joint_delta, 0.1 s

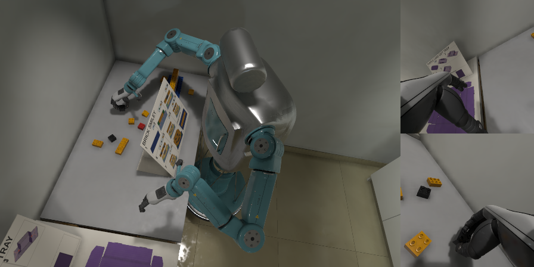R joints 48 69 -70 97 33 -42 63, 498 -415 62, 1 0 -100, 98 -19 1, 27, tips 15 24 124, 21 65 126, 4 66 125. L joints 50 52 -42 130 41 -93 55, 463 233 243, 0 0 -100, -100 0 0, 96, tips 15 12 123, 21 -106 124, 4 -106 125. Torso joints 313. Base. Camera 525 556 1232, -28 -48 -83, -93 35 11

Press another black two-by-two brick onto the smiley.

R498503500504499497502485t501517496i500489496m500495498 L500500500500500499500500 B500500500
